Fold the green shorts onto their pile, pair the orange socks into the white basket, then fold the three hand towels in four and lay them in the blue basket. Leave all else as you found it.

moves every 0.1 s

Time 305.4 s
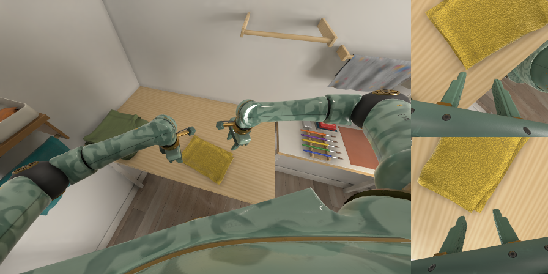C555 R534636332488599507474490596045e605558307 L475636317508599512526510404045e410580271 E486554

R501500512498490500500 L505500497500490498500
R501500512498490500500 L505500496500490498500
R500500512498490501503 L505500496499491498503
R498500512498491501500 L506501496499491498500
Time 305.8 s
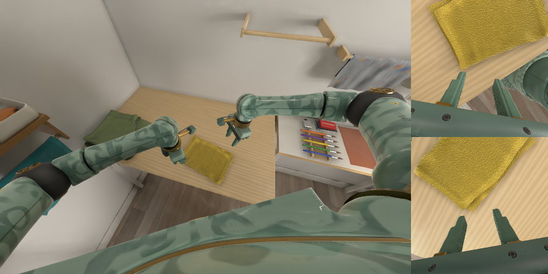C555 R534636338486599500459494591047e603558308 L478636315509599513541508409048e411581271 E486554

R497501512498491500500 L506501496500491498500
R496501512498491500500 L506501495500491497500
R495501512498490500500 L506502495499491497500
R495501512498490500500 L506502495499491498500
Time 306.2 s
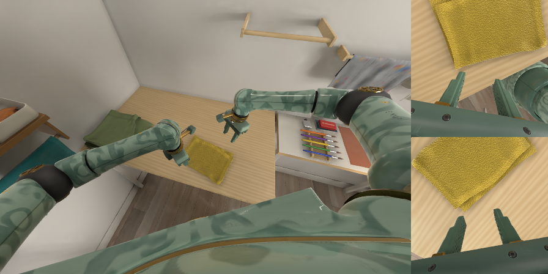C555 R532637343486599495446497584048e598559311 L481637313511599513554505416048e412582270 E486554

R495502512499491500500 L507502494500491498500
R494502512499491501500 L508502494500490498500
R493502512498490501500 L507502494500490498500
R493503511498491500500 L507503494500491498500
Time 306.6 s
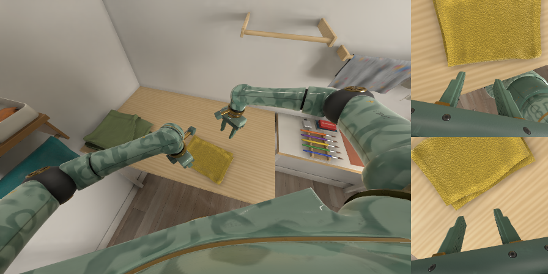C555 R529638349486598490434498575048e592561313 L484638311512598514566503425048e413584270 E486554

R493503510498492500500 L506503494499492498500
R494502508499493500500 L505503495499493498500
R495502506499494500500 L504502496500495498500
R496502504499496500500 L504502497500496499500
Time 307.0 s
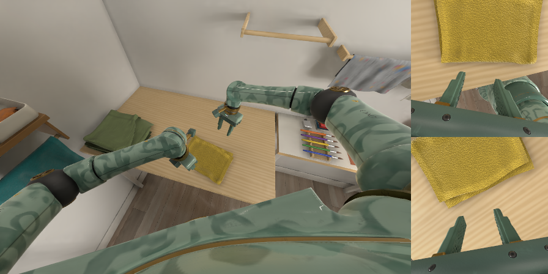C555 R527639352487598486426500567048e585563315 L486639309513598515573500432048e414586269 E486554

R497501503500498500500 L502501498500497500500
hold
R500500500500499500500 L501500499
hold
